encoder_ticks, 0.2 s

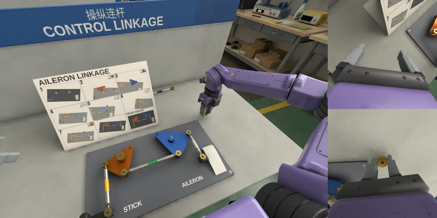R joints 135 65 36 101 79 90 -9, 495 -387 37, 0 0 -100, 14 -99 0, 30. L joints 136 88 57 107 -41 -89 173, 492 367 149, 32 -42 -85, -79 -61 0, 94. Torso joints 684. Base. Head -20 46. Camera 126 -28 541, 65 -24 -72, -34 -94 0
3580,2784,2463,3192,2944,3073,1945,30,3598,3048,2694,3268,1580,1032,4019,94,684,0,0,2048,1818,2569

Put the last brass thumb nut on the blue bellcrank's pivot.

3589,2725,2500,3204,2978,3098,1911,20,3597,3047,2694,3266,1580,1033,4017,94,684,0,0,2048,1819,2569
